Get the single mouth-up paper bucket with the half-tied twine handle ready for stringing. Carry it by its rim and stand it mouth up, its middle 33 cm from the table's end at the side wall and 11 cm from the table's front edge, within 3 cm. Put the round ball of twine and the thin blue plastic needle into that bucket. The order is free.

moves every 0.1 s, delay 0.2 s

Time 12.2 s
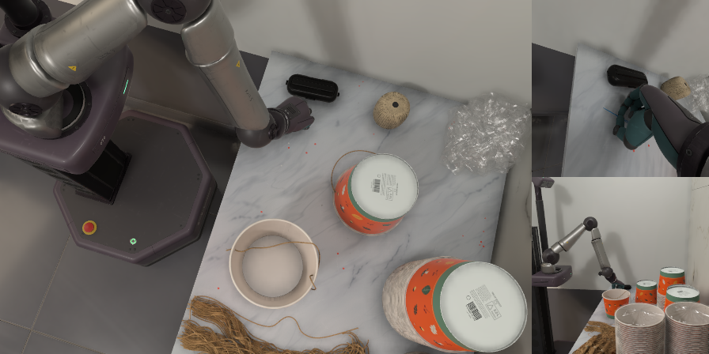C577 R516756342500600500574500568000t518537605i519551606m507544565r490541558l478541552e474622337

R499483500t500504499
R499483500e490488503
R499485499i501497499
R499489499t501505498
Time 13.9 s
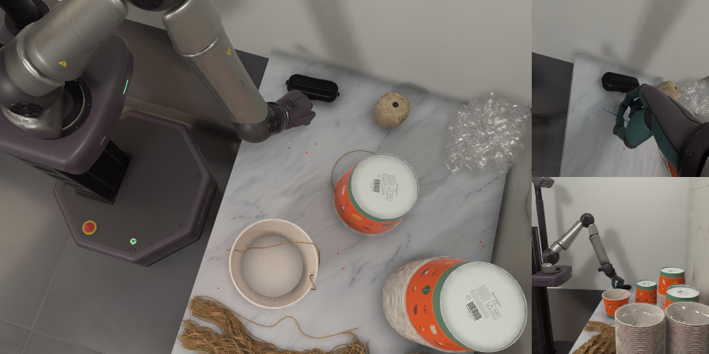C577 R516748341500600500574500568000t518538607i520550607m507545564r490542557l478541552e469616338

R496478477512503494500
R495471469516504492500
R493464463520505491500
R493460459522506490500
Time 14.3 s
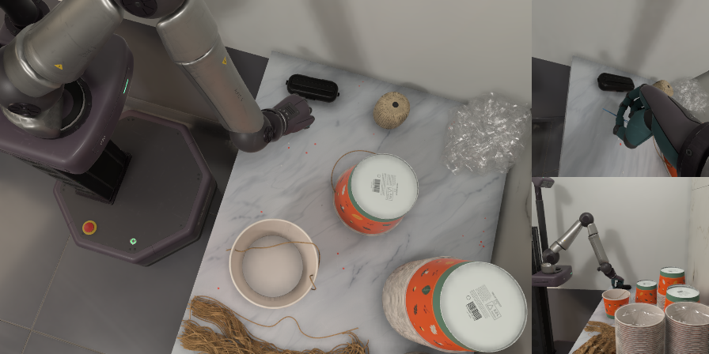C577 R516744338503600507575493566000t518538607i520550607m507545564r490542557l478541552e468614335

R492458456524506489500
R492458455524507489500
R491458453524507489500
R491459450523508489500t501505496
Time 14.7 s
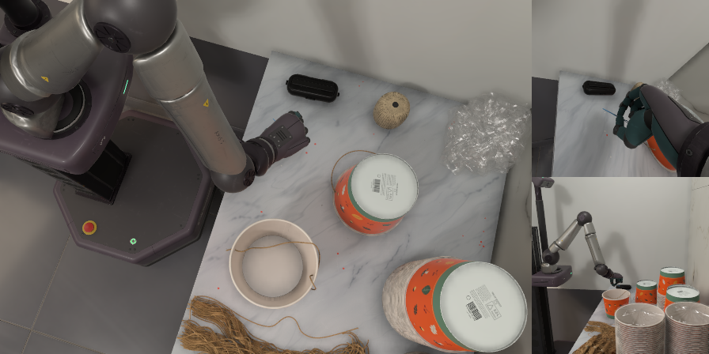C577 R514732327515595529577470557000t518538607i520550607m507545564r490542557l478541552e465612322

R491460444522510490500
R490463437520513492500
R490469431515516495500
R489476427510519497500e487502471
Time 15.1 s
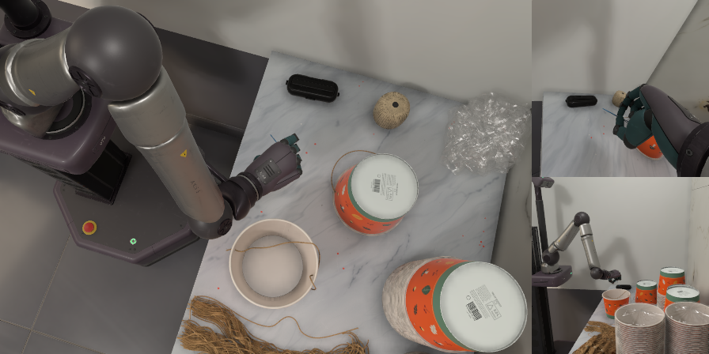C577 R512719312529583548576450540000t518538607i520550607m507545564r490542557l478541552e461612308

R490485425504521501500
R490492425499522504500
R491499427495523507500
R492502430493523508500
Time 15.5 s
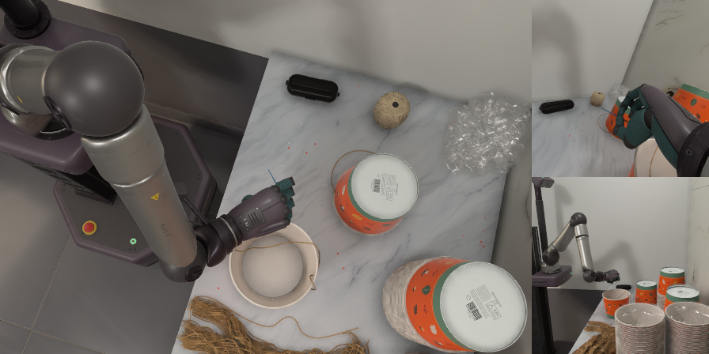C577 R509712290541577549581444519000t518538606i520550606m507545564r490542557l478541552e457612298

R493504437492521508500
R494504444493519508500
R495503457494515506500
R496502469496511505500
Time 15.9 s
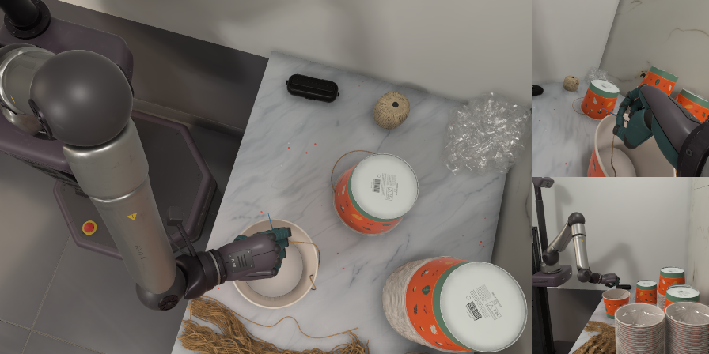C577 R507713268544583534588452503000t518538606i520550606m507545564r490542557l478541552e454612295

R497501482
hold
hold
hold
